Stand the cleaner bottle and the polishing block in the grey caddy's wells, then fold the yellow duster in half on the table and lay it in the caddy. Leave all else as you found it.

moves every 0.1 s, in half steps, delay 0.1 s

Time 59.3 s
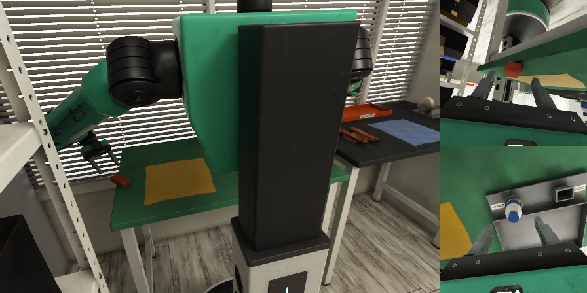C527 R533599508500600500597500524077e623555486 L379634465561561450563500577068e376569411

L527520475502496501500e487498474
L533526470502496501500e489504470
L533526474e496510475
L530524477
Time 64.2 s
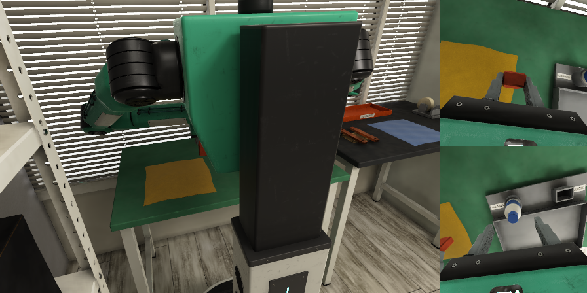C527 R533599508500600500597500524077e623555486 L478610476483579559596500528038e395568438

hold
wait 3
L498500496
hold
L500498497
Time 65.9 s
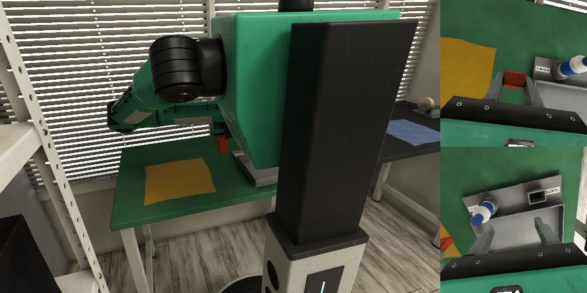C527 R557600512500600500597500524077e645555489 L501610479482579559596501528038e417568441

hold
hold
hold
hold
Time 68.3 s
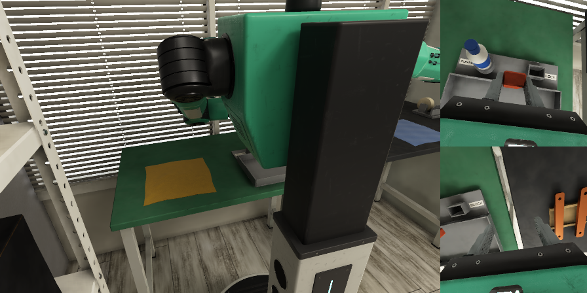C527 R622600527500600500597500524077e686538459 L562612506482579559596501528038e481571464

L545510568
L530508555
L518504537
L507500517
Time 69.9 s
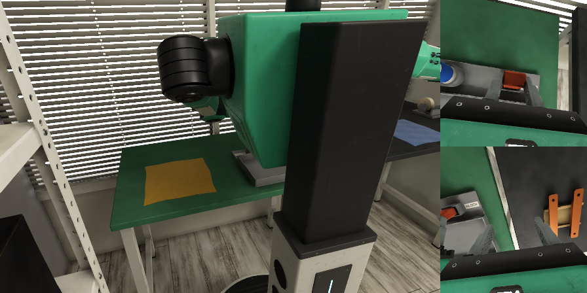C527 R623599528500600500597500524077e686538459 L571618519483579559596500527038e490570465

L498508496
L498508499
L498508499
L500508497
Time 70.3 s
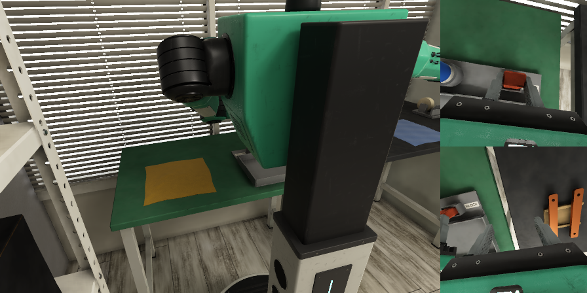C527 R623599528500600500597500524077e686538459 L571620519483579559596500527038e491571464

L500508497
L500508497
L497508498
L497508498
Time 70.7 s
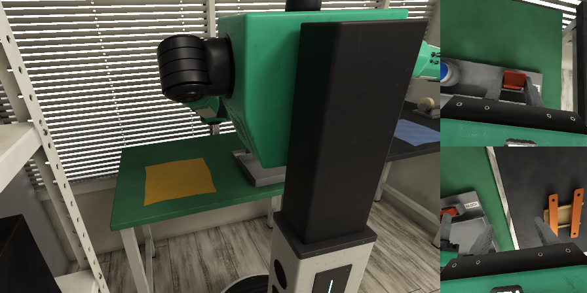C527 R623599528500600500597500524077e686538459 L571623519483579559596500527038e491572463

L497508498
L500510497
L500510497
L500508497
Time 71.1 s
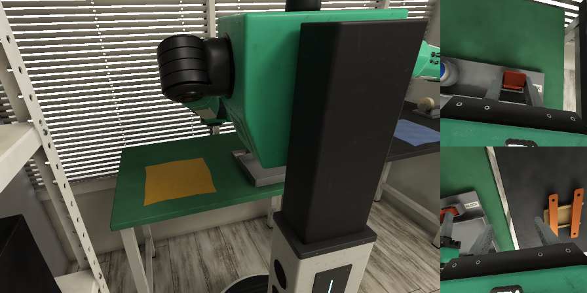C527 R623599528500600500597500524077e686538459 L571625519483579559596500527038e491573463

L500508497
L498508496
L498496499
hold
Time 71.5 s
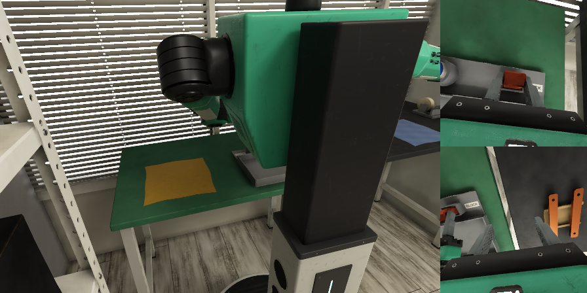C527 R623599528500600500597500524077e686538459 L571626519483578560596500527038e492574462

L498498499
L498498496
hold
hold
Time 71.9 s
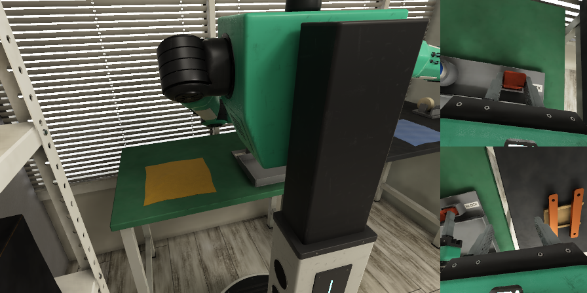C527 R623599528500600500597500524077e686538459 L572626519483579559596500527038e491574462

L498498499500500500534
hold
hold
hold
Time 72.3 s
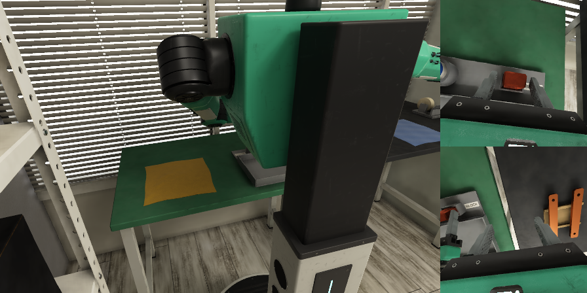C527 R623599528500600500597500524077e686538459 L571626520483579559596500527071e491574462

hold
hold
R501500491500500500493 L500490493
R510508475 L501472484
R515518454 L501452471500500500497
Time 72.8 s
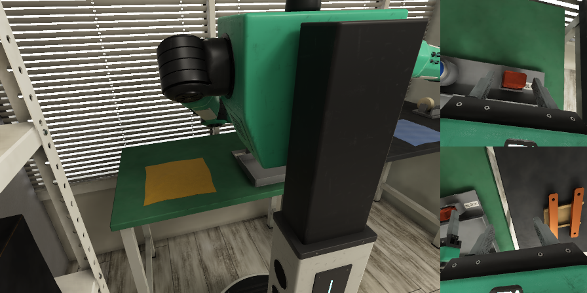C527 R624601526500600500597500524070e687537457 L572624518483579559596500527072e491574463

R516528431500504500500 L496430456499502502500
R499530421500508500500 L483428444498508503500e471480514
R458522431500516500500 L453450438494518505500e438484513
R420512447500522500500 L423474439488524506500e409494505
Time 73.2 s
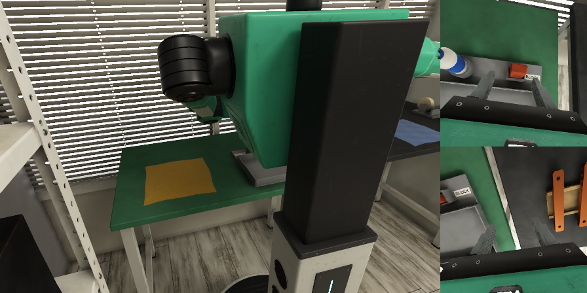C527 R623607511500600500598500518070e691535450 L568610507486580559598503519069e483570465

R403506457498526499500 L409488441487526505500e397498497
R401506460500526500500 L408494440488528506500e394494492
R403506461500526500500 L409498441489530509500e394490487
R403508461500528500500 L408502443486530510500e392486480
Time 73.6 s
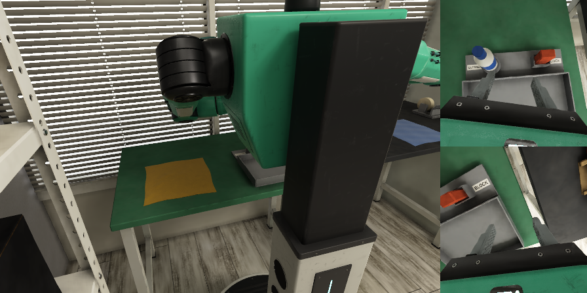C527 R604608504500600500600500500070e686541457 L550609496494584554600507501069e465570464

R402510466500528500500 L405506448486530510500e390482472
R401512467500530500500 L401508453487530508500e388476465
R400514469500530500500 L398512458485528507500e385472459
R400516469500530500500 L397516462485528507500e386470450
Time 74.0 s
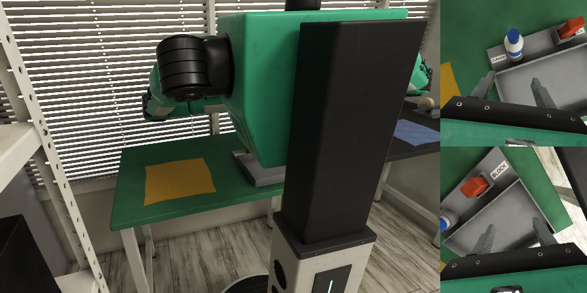C527 R580612496500600500597500475070e670556472 L527610484501589545596513474069e434564455

R401516470500532500500 L398518465487530508500e392466442
R401516470500534500500 L398520468487530508500e394460436
R401518470500532500500 L397520470487530508500e401458429
R400518472500532500500 L397520470487530508500e407456423
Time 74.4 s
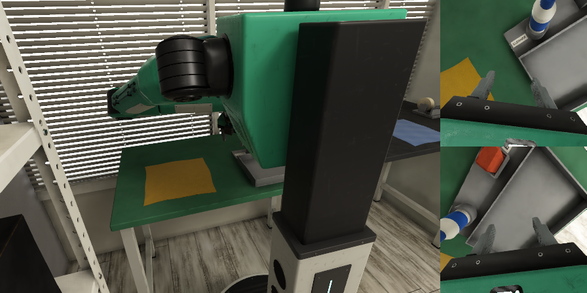C527 R558616489501600499588499452070e650568481 L505615477505593536586514452069e411556441

R402516473502532501500 L397520470488528506500e417454420
R403516471502532501500 L398520468487528508500
R403518471500532500500 L398518468487530508500
R402518473500532500500 L397518470487530508500
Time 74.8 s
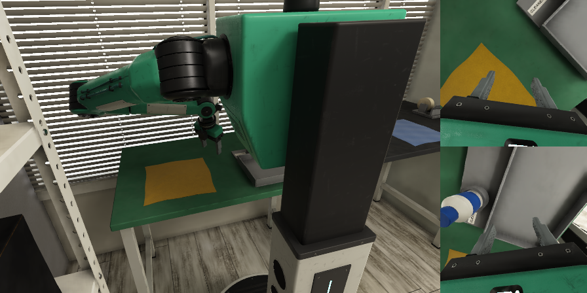C527 R539619484500600500575499434070e634577485 L485619471506596527574513435069e398549428

R403518471503532500500e400516513 L396520471487528508500
R402520473502532501500e402506512 L397520472488528506500
R403520474502530501500 L399520473488528506500
R405522475500528500500 L400522476487528508500
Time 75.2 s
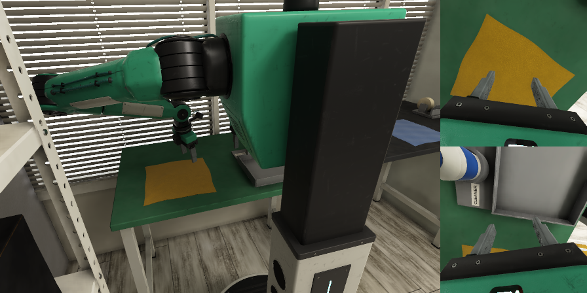C527 R517624478501600500557499418070e611582487 L462623465506598516558510419069e387540408

R407524476500526500500 L398524478489526509500
R407524476502526501500 L399524481490526508500
R407524476500526503500e408520468 L399526481490526508500e490480459
R410530479500524503500e415518465 L403530481490524508500
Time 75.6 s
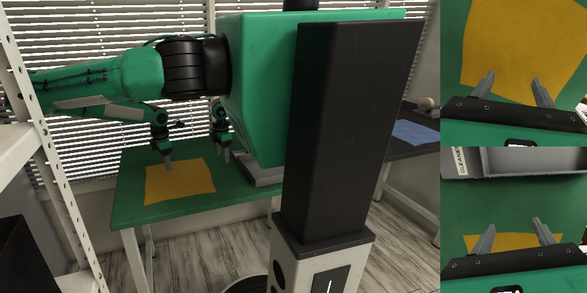C527 R495629473501600500539499408070e590586483 L439629460504600507539505408069e383535394

R422544482502520501500e426516466 L415542485491522506500
R443550487502514501500 L436550490494516505500
R475546494502508501500 L467546494498508503500
R498534499 L494534498499502502500
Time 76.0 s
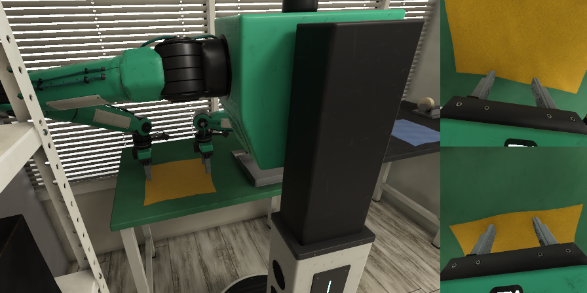C527 R480639469501600499526499403070e573590475 L422639457501600501526500403069e382534390

R506518499500500503500
L504502498
hold
hold
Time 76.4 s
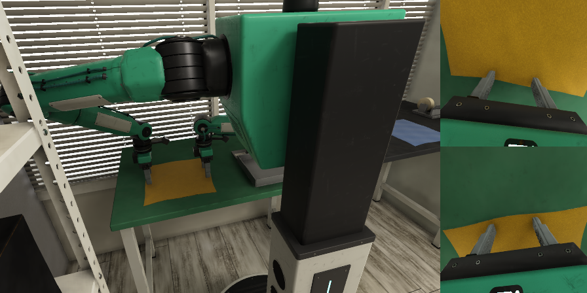C527 R480643469500600500525500403070e573591474 L422643457500600500526500403069e382536391

hold
L503496500
R504498501 L504496501
R504498501 L504496501
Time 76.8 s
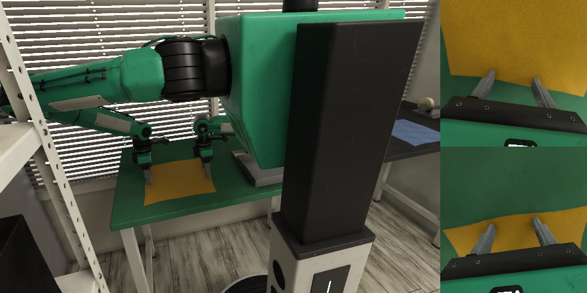C527 R480643469500600500525500403070e573591474 L422643457500600500526500403069e382536391

hold
hold
R504498498 L504498498
R507502497 L506502492
R507508497 L510508485
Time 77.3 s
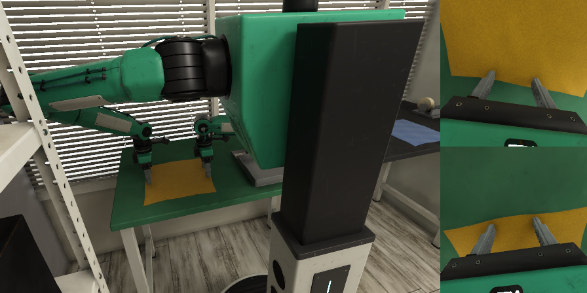C527 R481643470500600500525500403070e574591474 L422643457500600500526500403069e382536391

R507508497 L509508487
R504506498 L505506493
R504506498 L502504497
L501502498
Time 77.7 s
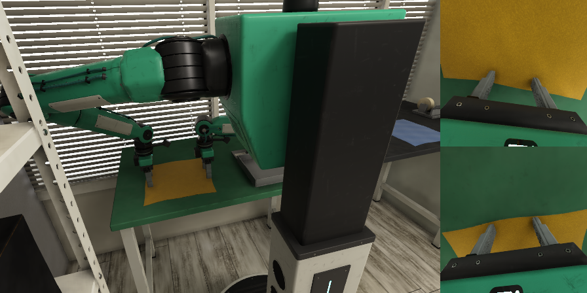C527 R481644470500600500525500403070e574591474 L423645455500600500526500403069e382537391

L501502498
R504504498 L501504498
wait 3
R504504498500500500491 L501504498500500500491
hold
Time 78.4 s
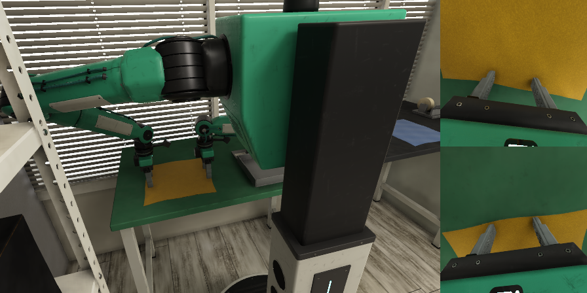C527 R481644470500600500525500403070e574591474 L423645455500600500526500403068e383537391

R504506498 L501506498500500500491
hold
L501506498500500500491
R504506498501500498491
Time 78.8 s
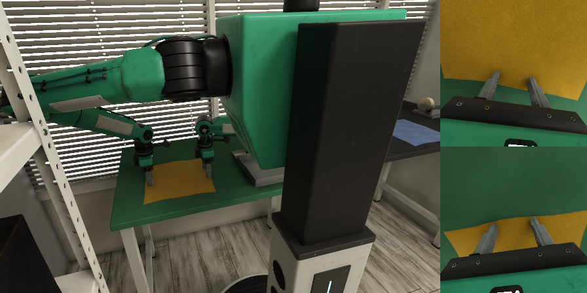C527 R481644469499600500525500403062e575591474 L423645455500600500526500403046e383537391

L501506498500500500491
R503506500500500500491
L502506497500500500491
R503506502500500500491
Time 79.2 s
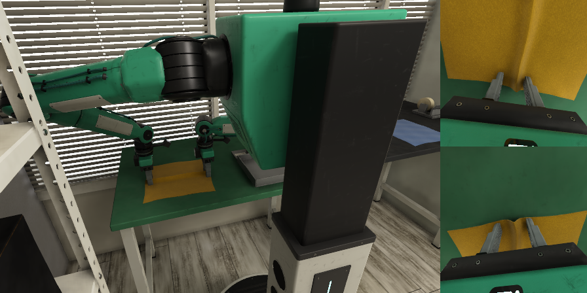C527 R481644469500600500525501403047e574591474 L423645455500600500526500403031e383537392

L501506498500500500491
R504506501501500498491
L501506498500500500491
R503506500500500500491
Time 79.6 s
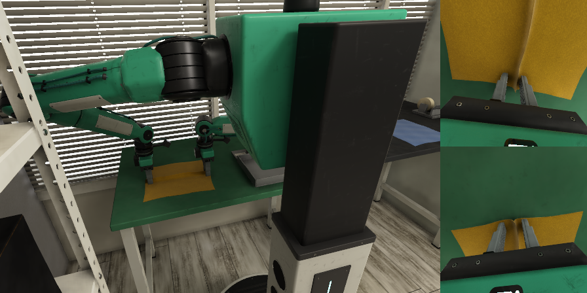C527 R481644469500600501525501403031e574591474 L423645455500600500526500403016e383537391

L502506497500500500493
R503506500500500500491
L501506498500500500497
R503504500501500498493 L501502498
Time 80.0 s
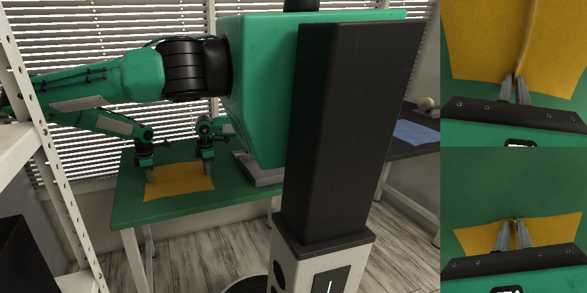C527 R481644469500600500526501403015e575591474 L424645455500600500526500403004e383537391

R503488495501500498493 L502486497
R506466492 L503464492
R506438485499500502494 L504436483
R507438483 L507436483
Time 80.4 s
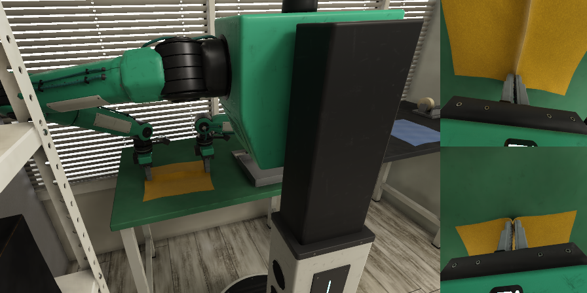C527 R481637468500600500525500403002e575590476 L424638454500600500526500403003e382534387

R505468489 L505466489
L502492497
R502500501
hold
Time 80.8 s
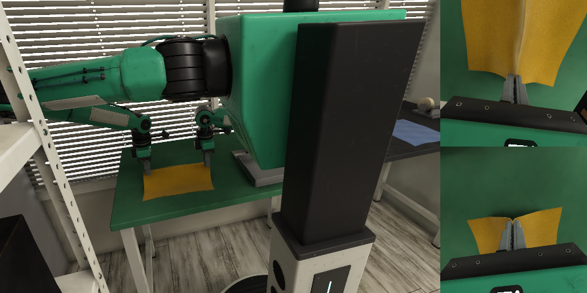C527 R482633466500600500526500403002e575589476 L424634452500600500526500403003e381533384

hold
R505480493 L505478493
R504460488e493476520 L505458489
R504436483e490456535 L505436482
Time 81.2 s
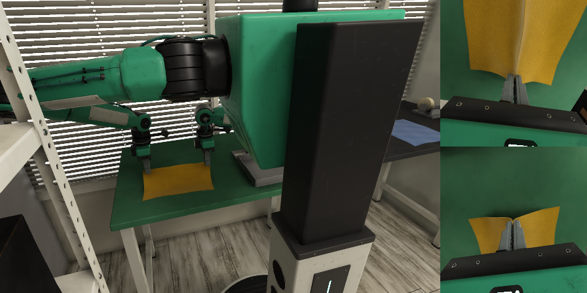C527 R482630466500600500525500403002e574589477 L424631452500600500526500403003e381532383

R507420480e487434547 L508420479
R507414476e485420553 L509412477
R508418479e484420547 L508416479
R507438483e486436534 L505436482
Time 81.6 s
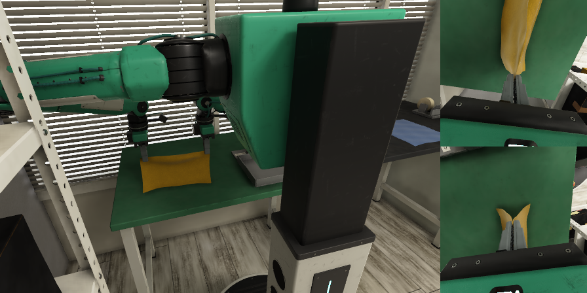C527 R483611461499600501526501403002e571571489 L426611447500600500526500403003e381526371

R504458488e489460519 L505458489
R502480494 L505480493
R502492497
hold
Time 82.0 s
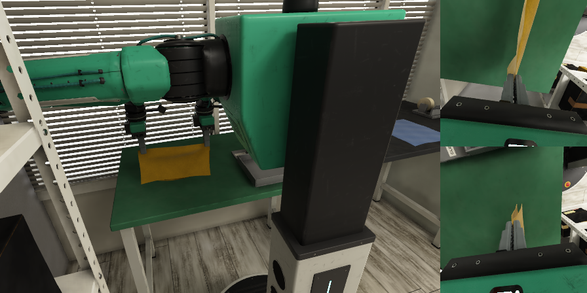C527 R483606460500600500526500403002e570566491 L426606445500600500526500403003e381525369

hold
hold
hold
hold
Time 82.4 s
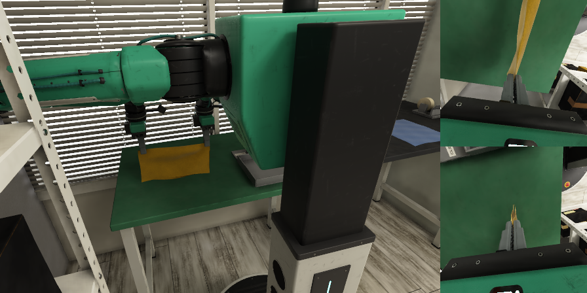C527 R484606459500600500526500403002e570566491 L426606445500600500526500403003e381525369

hold
hold
hold
R499510516 L499508516
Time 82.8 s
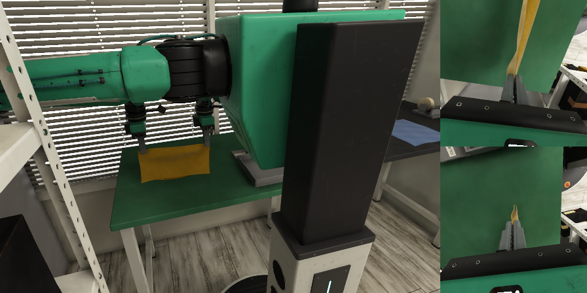C527 R484606459500600500526500403002e570566491 L426606445500600500526500403003e381525369

R494522537 L494520537
R488536560 L488534560
R485548575 L485546575
R483554576 L483552576
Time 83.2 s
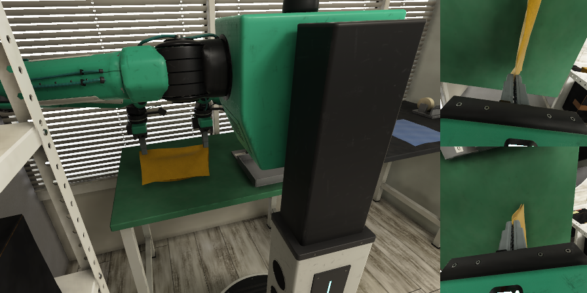C527 R481612469500600500526500403002e571566492 L424612455500600500526500403003e381527377

R484554572 L484552572
R485554570 L486552569e512520574
R486554569 L485554570e515518576
R485556567 L485554570
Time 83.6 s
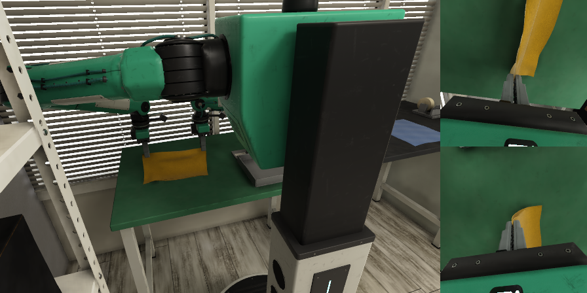C527 R477625486500600500526500403002e571567491 L420625472500600499526499403003e382532393

R484556569 L484554569
R484554569 L485554567
R484550565 L487550564
R490540549 L490538549
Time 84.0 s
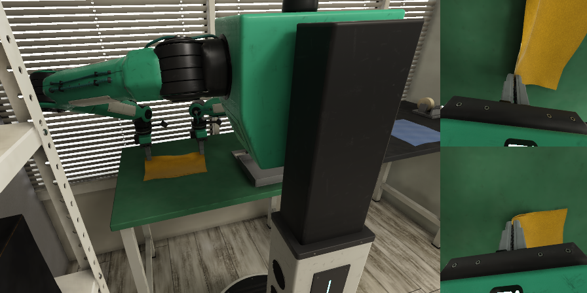C527 R473639503500600499526499403002e563568487 L415639489500600499526499403003e388539412

R494526533502500501540 L493526534502500501540
R499510516502500501540 L499510516502500501540
R500500503502500501540 L500500503502500501540
R501498498502500501532 L501496498502500501520
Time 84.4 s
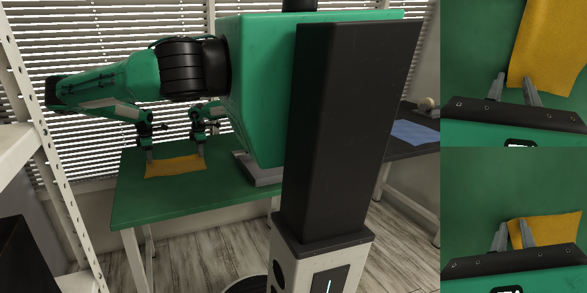C527 R471643508500600500526500403034e561568486 L414643494500600499526499403046e390542416

hold
L503498500
R502496497 L503496500
R502482497 L501482498
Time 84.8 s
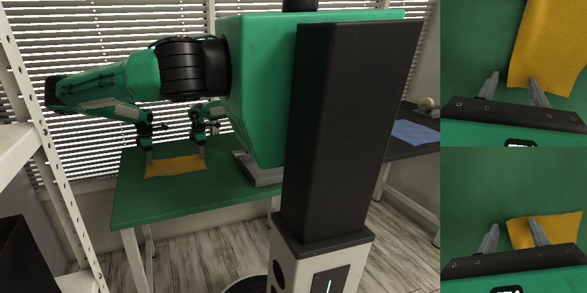C527 R471643508500600500526500403055e561568486 L414643494500600500526500403055e390542416

R503470500 L501470498
R503476500 L502476497e499490502
Le501492506
hold
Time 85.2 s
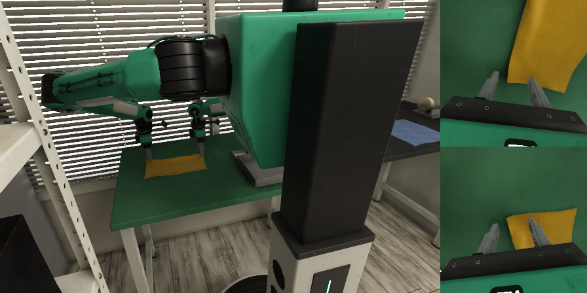C527 R471639508500600500526500403055e562567487 L414638493500600500526500403055e390539415

R501498498
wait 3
R502498497
hold
hold
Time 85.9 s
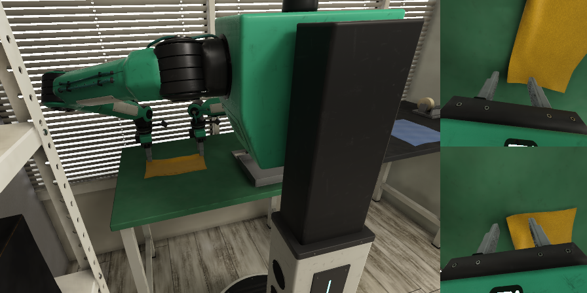C527 R471639508500600500526500403055e561567487 L414639493500600500526500403055e390539415

hold
R500500503497502500489 L501500506496500499489
R500504507494502498500 L499506512492502497500
R499512512492502497500 L499516512492502497500
R499516512491502499500 L500522507494502498500
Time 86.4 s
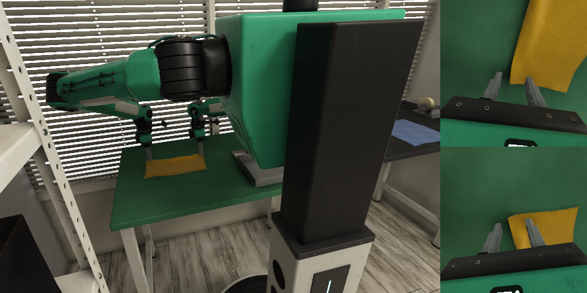C527 R471640509501600497525497403044e560567486 L413640495501600496525496403044e391540418

R501516506 L502522501
R504514498 L504518498
R506508487 L505508489
R509502480500500500478 L507500480500500500478
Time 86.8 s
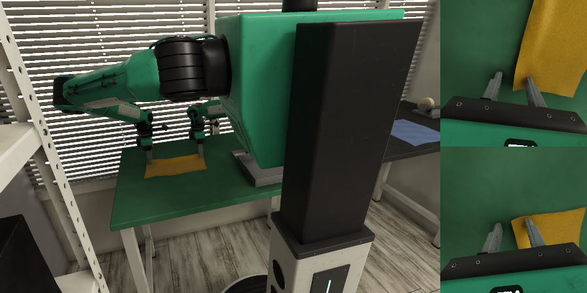C527 R471644510501600494524494403044e557567484 L413645496502600494524494403044e393543421

R510500475 L507498476
R509498477500500500464 L507498476500500500460
R506498485 L506498485
R503500492 L503498492
